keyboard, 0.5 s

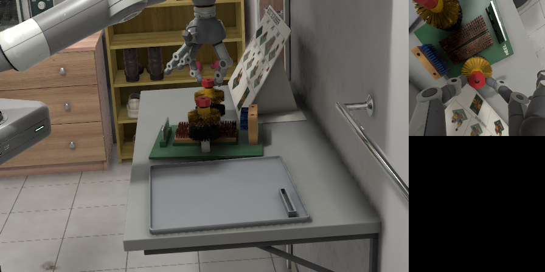R -16 522 1884, 0 100 0, -81 0 59, 41, tips 0 -34 176, 30 124 157, 0 31 178, -30 125 157. Camera 690, -2 35 94, 100 5 0

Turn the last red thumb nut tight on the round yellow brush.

> f1 w1 e7 x25 thumb 0 24 -12 index 0 -10 8 middle 0 -38 -22 ring 0 -9 7
